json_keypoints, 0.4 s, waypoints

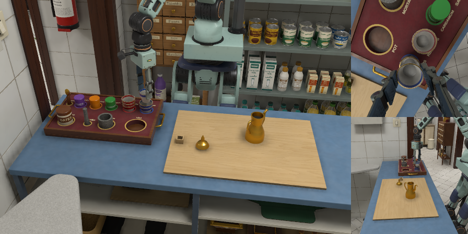R 435 -221 127, 1 0 -100, -75 -66 0, 51. Base. Camera 1681 76 904, -81 -11 -58, -14 99 0
{"arm": {"points": [433.8, -220.6, 246.8, 461.3, -197.2, 127.0, 408.0, -244.5, 126.6]}, "base": [0.0, 0.0, 0.000]}

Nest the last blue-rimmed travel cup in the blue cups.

{"arm": {"points": [433.9, -220.7, 210.8, 458.2, -200.0, 90.9, 411.2, -241.7, 90.7]}, "base": [0.3, 0.2, 0.001]}
